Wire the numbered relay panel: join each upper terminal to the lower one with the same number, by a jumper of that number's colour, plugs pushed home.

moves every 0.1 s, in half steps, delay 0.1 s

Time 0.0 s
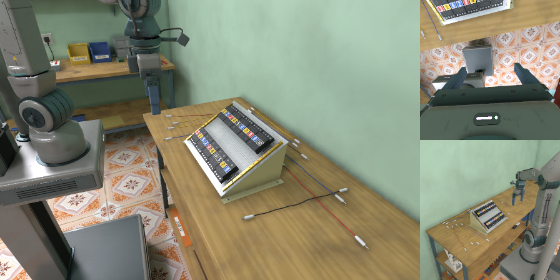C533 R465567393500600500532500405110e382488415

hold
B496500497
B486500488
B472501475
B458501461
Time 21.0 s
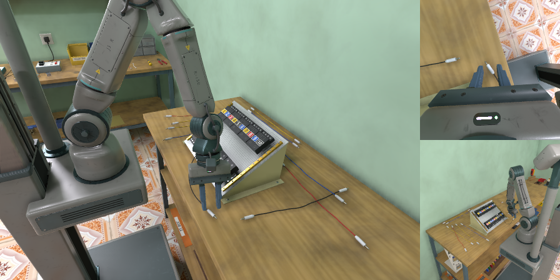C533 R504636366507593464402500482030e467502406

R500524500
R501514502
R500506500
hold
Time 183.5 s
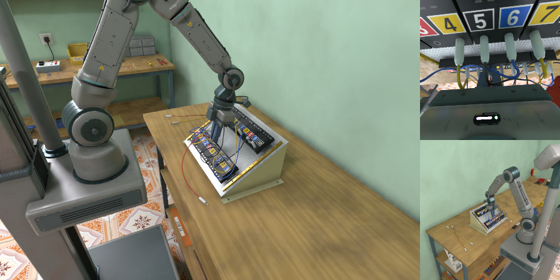C533 R505619428478597490542500409007e457500424

R500498500
R499496498
hold
hold
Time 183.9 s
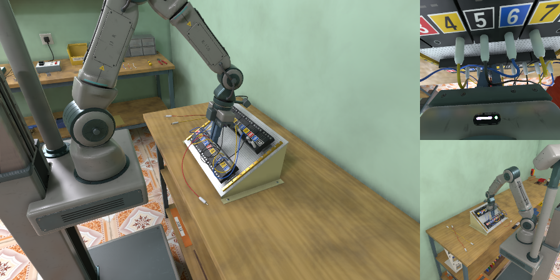C533 R505619428480598491542500409007e456499423

hold
R500496500500500500510
hold
hold
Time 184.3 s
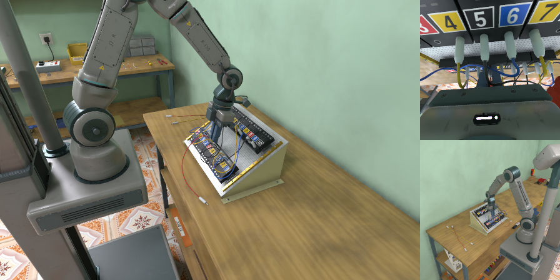C533 R505619428480598491542500409017e455499423

hold
R502494499
R503482501
R508460503
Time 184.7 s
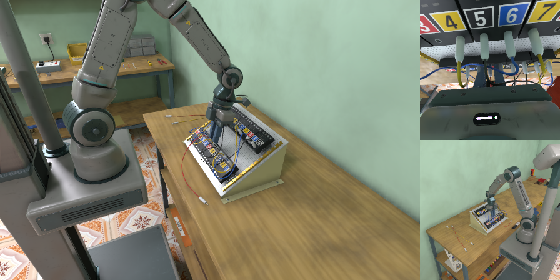C533 R505618428480598491542500409017e455499422

R514432506
R517406503
R514394497
R505400475
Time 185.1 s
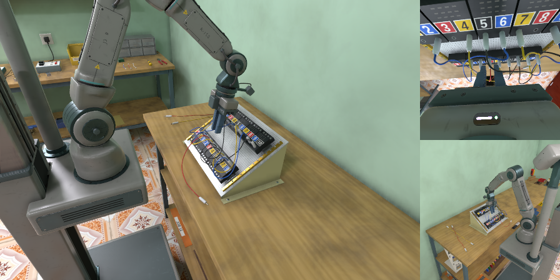C533 R508606428480598491542500409017e450496419

R492418446
R480444416
R470470398
R467490391499506498513
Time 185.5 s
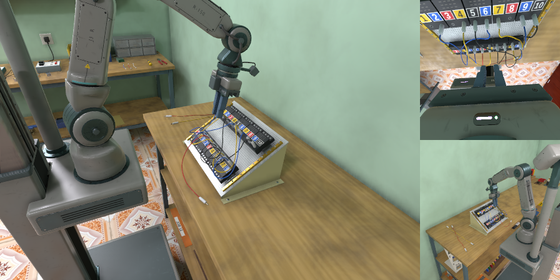C533 R507589419480598491542500409017e441492410

R467504391500516496500
R470514398502532490500
R475524412505552484500
R482534430502566479500
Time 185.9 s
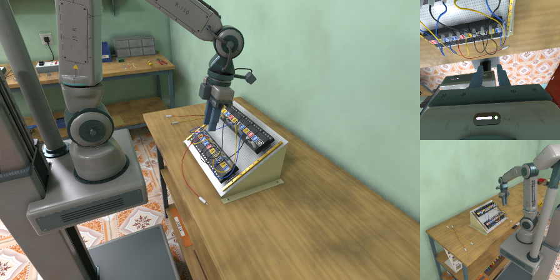C533 R501589398483598494532500405030e434489401

R487542444501572475500
R493548456496574475500
R497550463494574476500
R499554471493574477500
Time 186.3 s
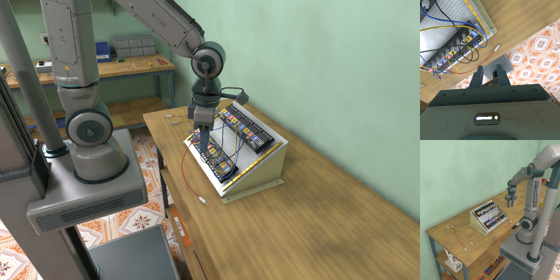C533 R498597385498600500484500401030e428488396

R499556476488574477500
R498560479485574479500
R501562484483572480500
R500566487480574483500
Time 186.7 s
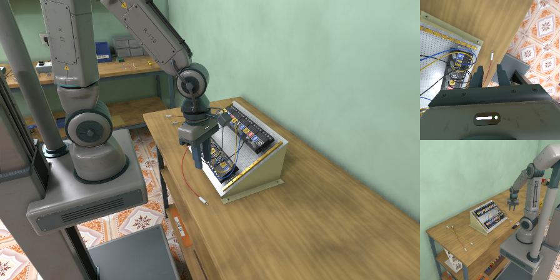C533 R498608380512599490437500422030e429488397

R499572489479574486500e589524578
R498576492481566489500
R499576494482554491500
R497564495488538495500
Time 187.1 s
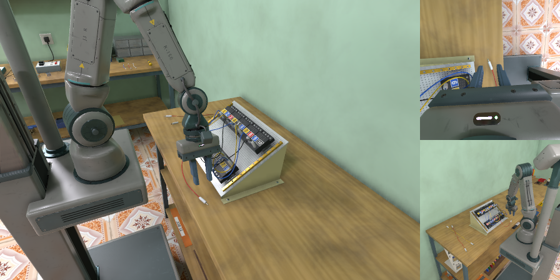C533 R498622378512595471408500461030e445493411

R499544498494520496500
R500524500
R500510500500502500500
hold
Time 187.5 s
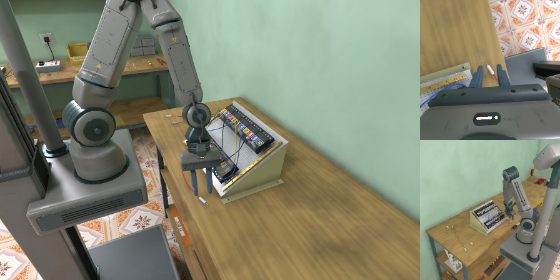C533 R497632377509593464403500477030e458501423

hold
hold
R497514504501502502500
R498530505
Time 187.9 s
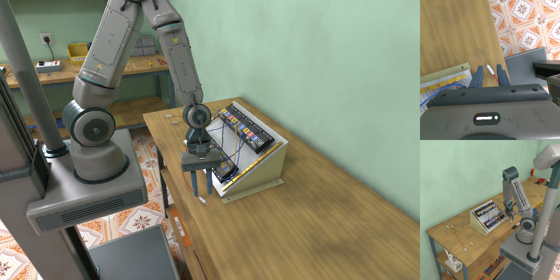C533 R497633377508593464402500478030e458501423

R500538504501502502500
R501534502
R498524501
R500514500
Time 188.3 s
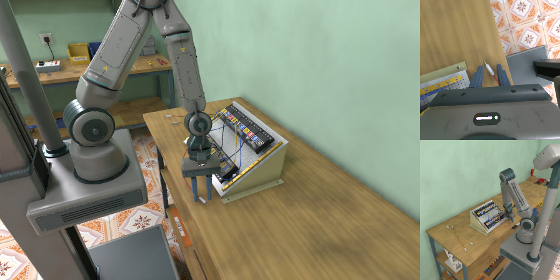C533 R497640378507593464402499479030e465505425

R500506500
R500502500
hold
R500500500500500500470
hold
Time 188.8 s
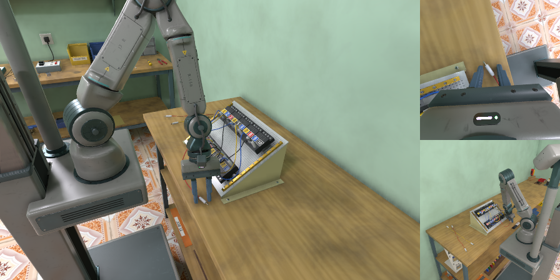C533 R497641378507593464402499479030e467506426

hold
hold
hold
hold
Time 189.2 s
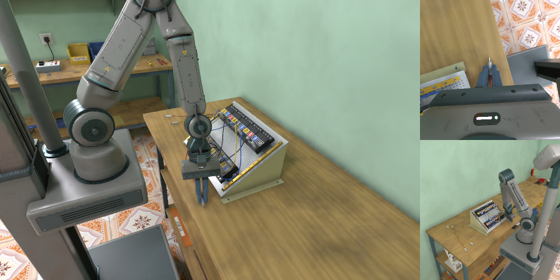C533 R497641378507593464402499479008e467506426

hold
R500488500
R501472502503496501500
R505446504508484503500
R509424509516472505500
R516410514524458508500
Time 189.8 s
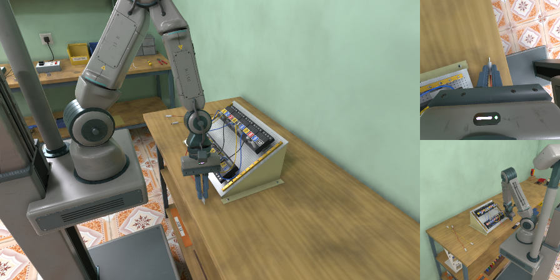C533 R498636378508594467403499475008e461502421

R521406519528448510500
R523410522528442515500
R523418527528440519500
R521426528527440522500
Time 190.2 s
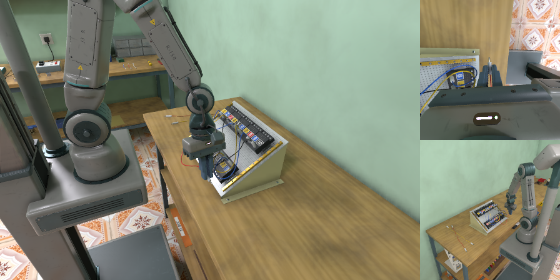C533 R501617382508599486417499444008e442491401

R520432526523440524500
R519434528521440528500
R521438532517440529500
R524444537515440530500
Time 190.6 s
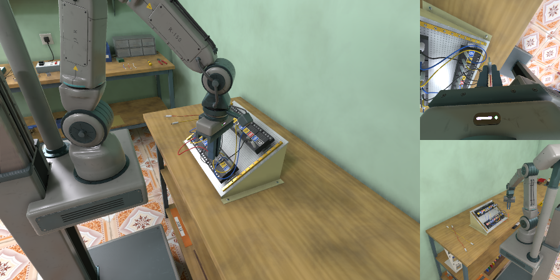C533 R505603387494600503446499416008e440490398

R525450541512440532500
R527458549508440534500
R530468554504440534500
R534478561501440533500
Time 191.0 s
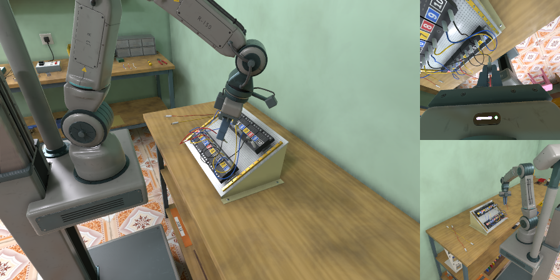C533 R510592395470595504485500401008e451494400

R538490566499442532500
R547510566494444532500
R553528560492450529500
R551546548494464519500
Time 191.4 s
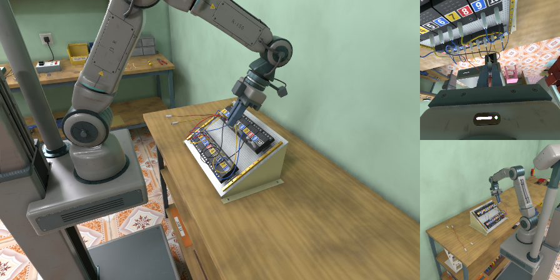C533 R518590408451586487526500403008e467502407

R542552530497480511500
R528544515
R518530509500498500500
hold
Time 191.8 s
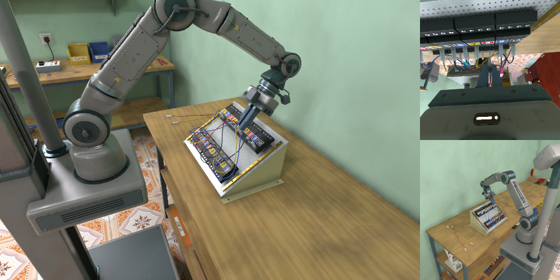C533 R527599415446580475543501410008e481513414

hold
R500500500
hold
hold
R504508500
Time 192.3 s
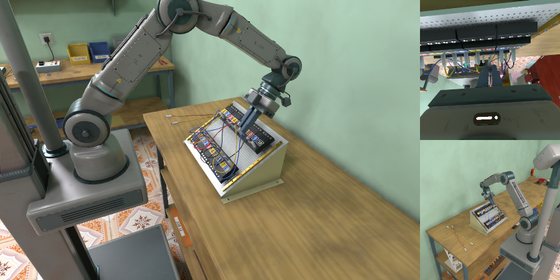C533 R528601416446581475543501410008e482514414

R509516500499500503500
R510518502
R505512502
R504508503
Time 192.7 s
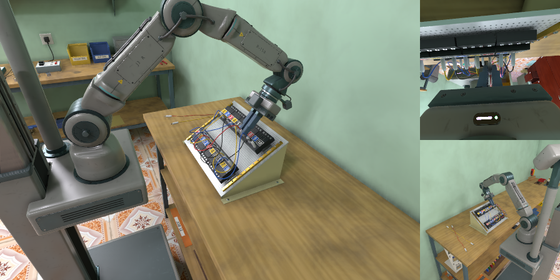C533 R529603416445580475543501410008e484517415

R506510504
R512516505
R512520505
R512522505
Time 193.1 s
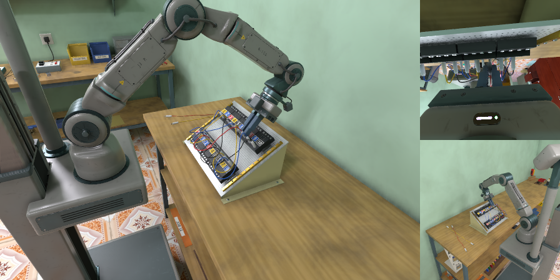C533 R530605417445580475543501410008e485518415

R513522504
R511518503
R511518503502498495500
hold
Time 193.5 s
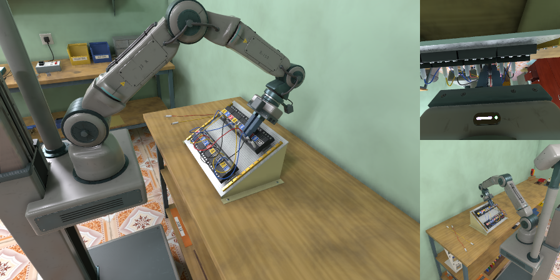C533 R531606417444579474542501409008e487521416

hold
R505508502
R500500500
hold
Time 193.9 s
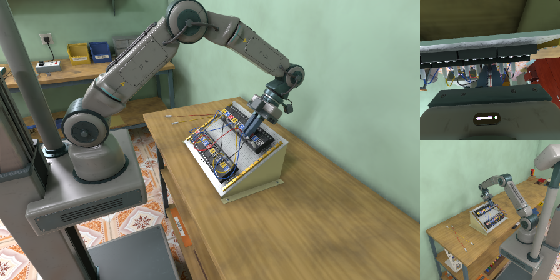C533 R531606417444579474543500410008e487520416

R500498500
hold
hold
R500498500500500500510
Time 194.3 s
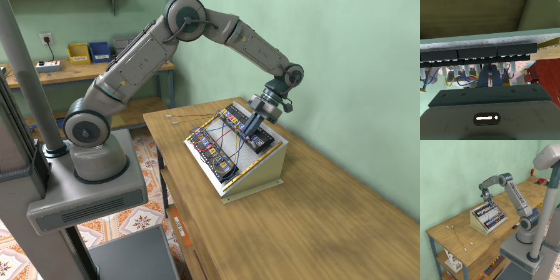C533 R531606417446580474543500410008e486519416

hold
hold
hold
R504496503
R511486503
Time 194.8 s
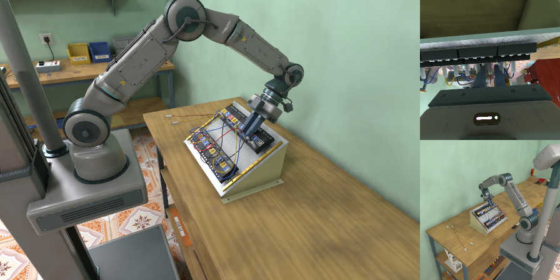C533 R531606417446580474543500410018e486519416

R522466516502500499500
R534444527503502496500
R536432553504504491506
R527434578507508483500
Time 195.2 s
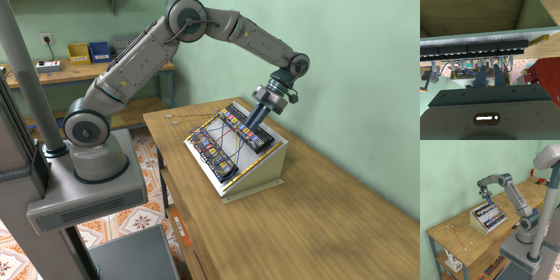C533 R536598421447581476543501409020e486520416

R512448602510510475500
R501466616513512469500
R498484623515514463500
R499496626515516459500
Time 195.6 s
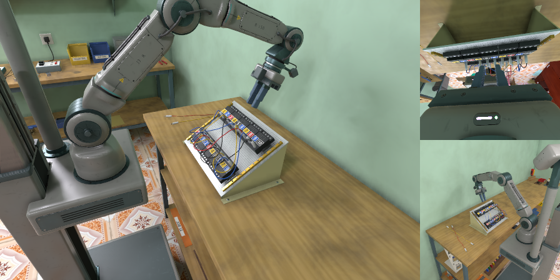C533 R538589442461591485536500407024e481516421

R499502626513518455500
R500504628512518453500
R501510625513518451500
R502516623512518449500
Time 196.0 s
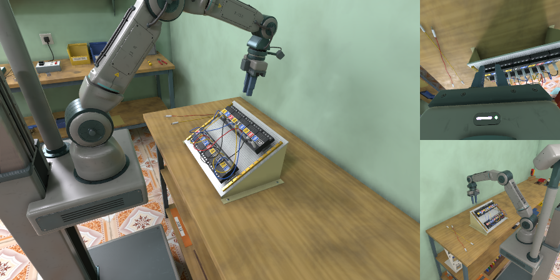C533 R537589468490599497524500403024e470509427

R504530617509518448500
R504542613508520449500
R505558606506520450500
R504570597503518449500
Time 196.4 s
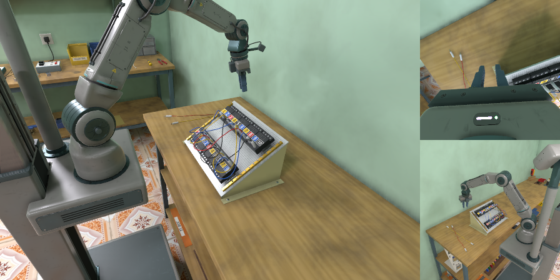C533 R538595491525597503511500401024e460507436

R505580589502516452500
R503586581500516455500
R502590575499514458500
R502592571498512461500
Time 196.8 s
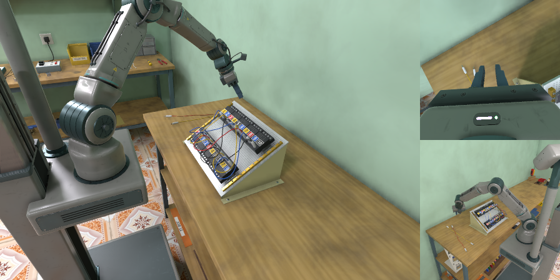C533 R538611509553585500499500400024e451515455

R501588563497510468500
R500580554497508477500
R500562540499506485500
R502542526500502491500
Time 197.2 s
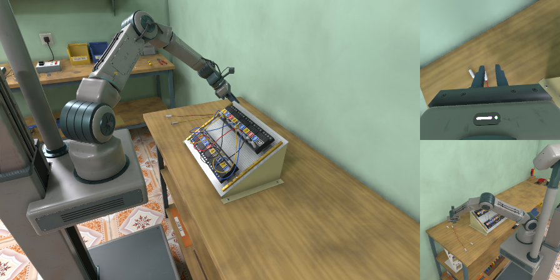C533 R538628521569573495493500400024e440535476

R502522513
hold
R500500500
hold
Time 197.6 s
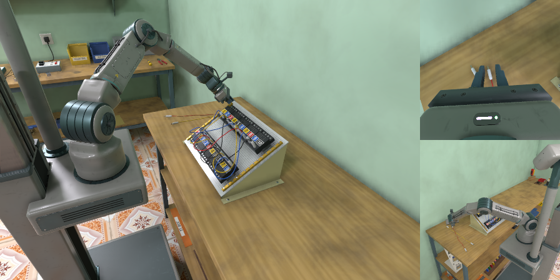C533 R538632524570571495492500400024e439542481

hold
R499516503500510500500
R497532504500518500500
R497542504
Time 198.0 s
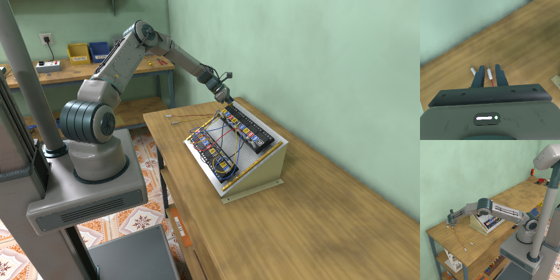C533 R538634524570571492488500401024e439543481

R501534502
R502522499
R500516500
R500506500
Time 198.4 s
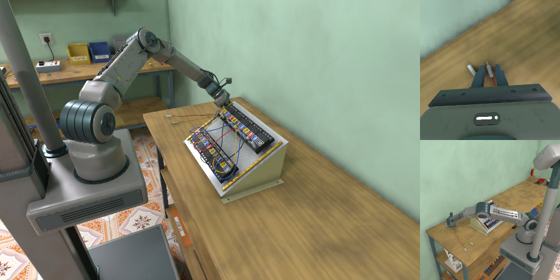C533 R538640524570571489485500401024e439550484

hold
hold
R499502498500502500476
hold
hold
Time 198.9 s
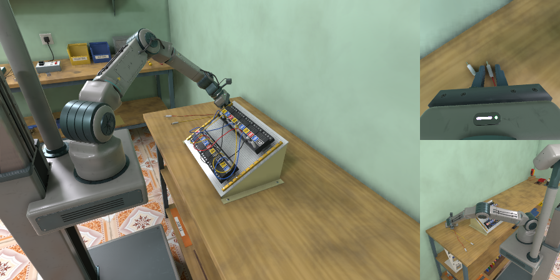C533 R537640524570571489484500401010e439550484

hold
hold
hold
R500490500501498502500
R496474502500498504500
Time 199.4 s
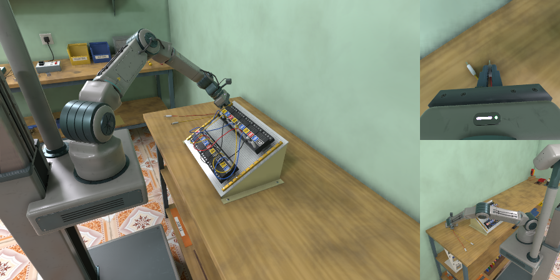C533 R537640524570570488484500401007e439550484

R486444503502496508500
R468424503502492513500
R442414505502488521500
R423418508503484528500
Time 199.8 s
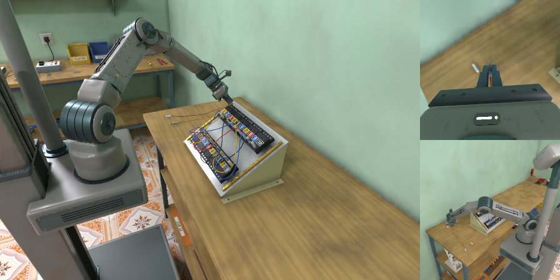C533 R533629525566575492488500401007e439541480

R409422511502482535500
R400428511501478538500
R395428511500476540500
R395430509499476541500
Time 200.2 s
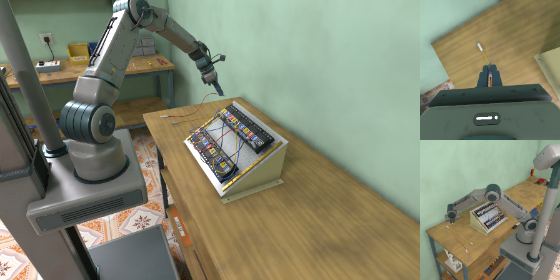C533 R515614527547588501502500400007e439521467

R393428510495476543500
R392430508493476544500
R392428508493474544500
R394426507491476543500
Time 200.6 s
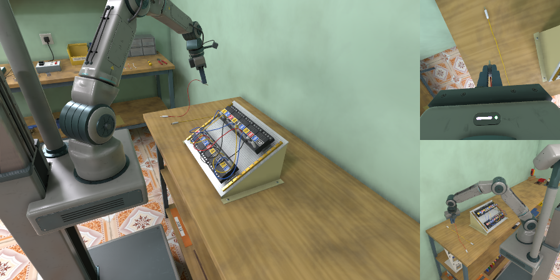C533 R493599528520598503519500402007e441511455

R395424506490476541500
R395426506489478539500
R396426504489480535500
R400430497490484528500
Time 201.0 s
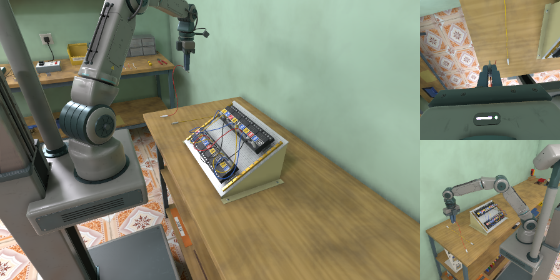C533 R472584529493600498534500406007e442508451

R417448477491486522500
R441470451492490515500
R483500423496496509500
R515522407
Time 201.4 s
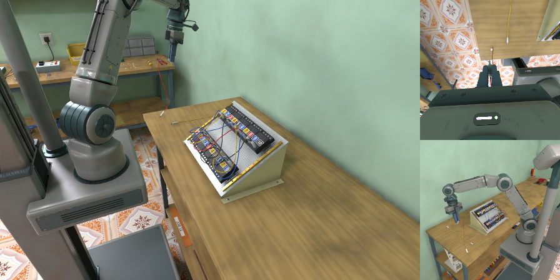C533 R458575523481598491542500409007e439505448

R538530395
R543528390
R543528390
R540530390
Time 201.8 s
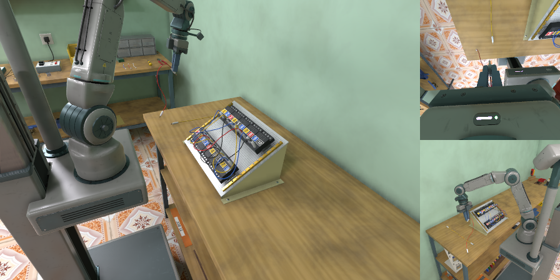C533 R465581502480598491542500409007e438498434

R537538393
R533544393
R530550397
R532552396
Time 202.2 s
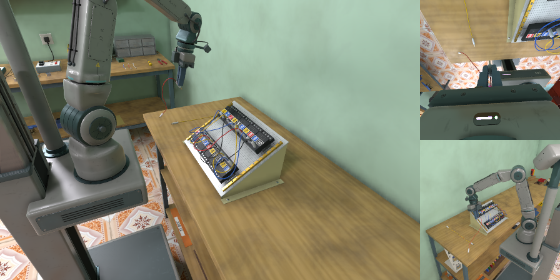C533 R472589480480598491542500409007e437493423

R538552398
R543550399
R547552407
R548558419
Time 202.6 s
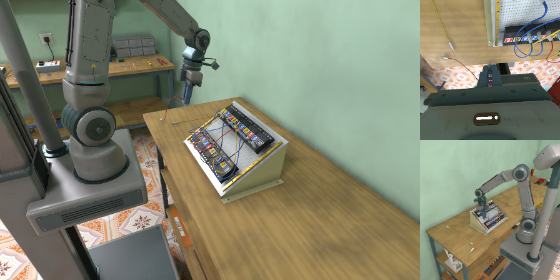C533 R480599460480597491542500409007e437492417

R549562446
R544560473
R532546493
R519530502
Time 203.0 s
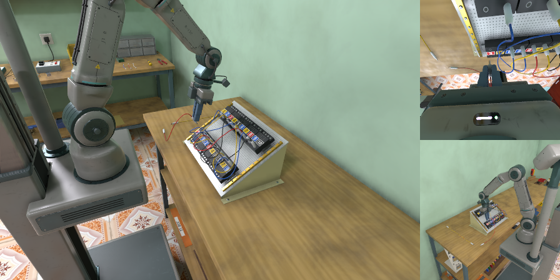C533 R489611451479597491542500409007e445494420

R508514503
hold
hold
hold
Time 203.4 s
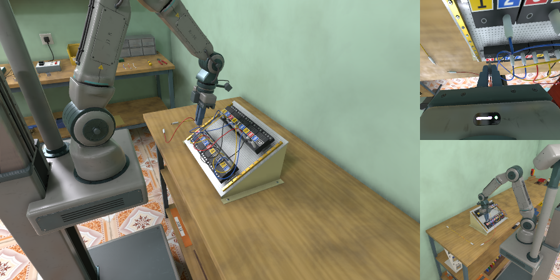C533 R491614451480598491542500409007e449496422

R500486500
R500470500
R497440499
R494416496
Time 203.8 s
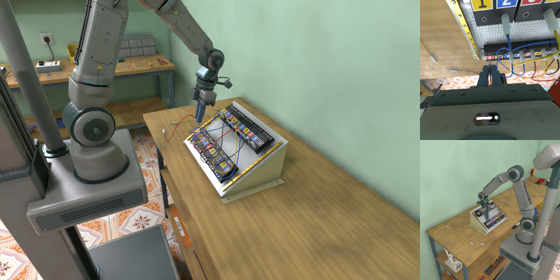C533 R491610451480598491542500409007e447495421

R487396493
R482388491
R478384491
R476384492
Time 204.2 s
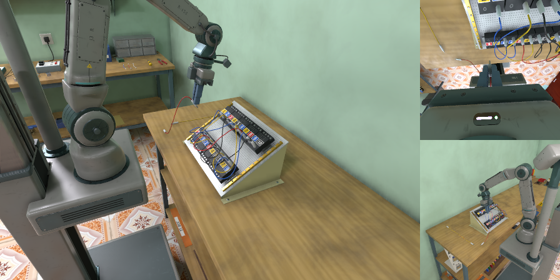C533 R488589450480598491542500409007e437491413

R473386496
R471388506
R467400528
R461414551
